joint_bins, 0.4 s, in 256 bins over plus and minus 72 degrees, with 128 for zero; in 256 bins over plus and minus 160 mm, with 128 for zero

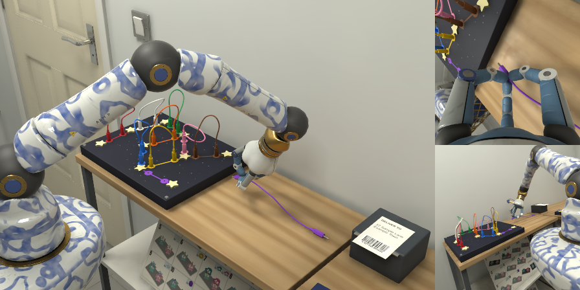R joints 27 53 -1 75 33 74 47, 564 -118 48, 0 58 -82, 1 -82 -58, 5, tips 0 -8 130, 10 5 133, -10 5 133. Torso joints 544. Base. Camera -247 -901 788, 59 64 -50, 72 -69 -2

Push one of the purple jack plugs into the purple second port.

113 105 120 149 116 112 138 0 128 127 129 128 128 128 128 128 128 128 128 128 128
